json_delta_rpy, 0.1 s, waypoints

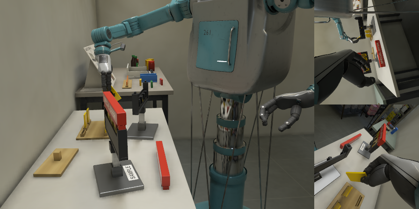R 463 -263 983, -10 -13 -99, 51 85 -17, 1, tips 15 39 124, 21 54 126, 4 55 125. L 237 342 944, 82 4 -58, -17 97 -17, 33, tips 15 -23 124, 21 -71 125, 4 -71 125. Base. Camera 968 765 1216, -57 -78 -26, -80 59 -1

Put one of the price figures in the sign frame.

{"right": {"position": {"x": -42.2, "y": 17.8, "z": 22.0}, "rotation": {"roll": 11.6, "pitch": -9.9, "yaw": 22.6}, "grip": 0.00, "thumb": {"thumb_x": 1.2, "thumb_y": 13.5, "thumb_z": -4.6}, "index": {"index_x": -0.7, "index_y": -8.8, "index_z": -3.8}, "middle": {"middle_x": 0.6, "middle_y": -3.7, "middle_z": -1.6}}, "left": {"position": {"x": -0.1, "y": 0.0, "z": 0.0}, "rotation": {"roll": 0.2, "pitch": 0.2, "yaw": -0.1}, "grip": 0.34, "thumb": {"thumb_x": 0.2, "thumb_y": -0.2, "thumb_z": 0.0}, "index": {"index_x": 0.0, "index_y": 0.2, "index_z": 0.0}, "middle": {"middle_x": 0.0, "middle_y": -0.2, "middle_z": -0.1}}, "base": {"forward": -0.2, "left": -0.3, "turn_left": 0.0}}
